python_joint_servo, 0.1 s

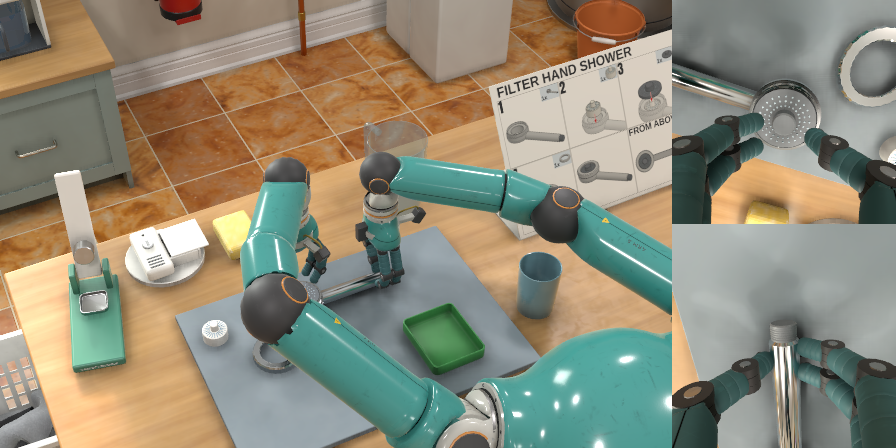R joints 134 3 -74 38 98 -97 -122, 515 189 35, 0 0 -100, -99 -11 0, 17, tips 0 -16 145, 12 18 146, -12 18 146. L joints -4 137 32 91 -49 79 135, 495 346 91, 2 -4 -100, -37 93 -5, 33, tips 0 26 145, 12 -24 147, -12 -25 147. Torso joints 368. Base. Camera -691 636 1351, 70 -21 -68, -31 -95 -2
right.servo_j([2.340, 0.046, -1.288, 0.655, 1.715, -1.685, -2.131])
right.gripper.move(0.017)
right.move_thumb(0.000, -0.016, 0.145)
right.move_index(0.012, 0.018, 0.146)
right.move_middle(-0.012, 0.018, 0.146)
left.servo_j([-0.068, 2.394, 0.557, 1.595, -0.854, 1.373, 2.353])
left.gripper.move(0.033)
left.move_thumb(0.000, 0.026, 0.145)
left.move_index(0.012, -0.024, 0.147)
left.move_middle(-0.012, -0.025, 0.147)
torso.move(0.368)
base.move(0.000, 0.000, 0.000)

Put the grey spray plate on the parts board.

right.servo_j([2.340, 0.044, -1.288, 0.651, 1.716, -1.686, -2.132])
right.gripper.move(0.002)
right.move_thumb(0.000, 0.012, 0.131)
right.move_index(0.012, -0.009, 0.133)
right.move_middle(-0.012, -0.009, 0.133)
left.servo_j([-0.087, 2.390, 0.547, 1.617, -0.865, 1.335, 2.357])
left.move_index(0.012, -0.025, 0.147)
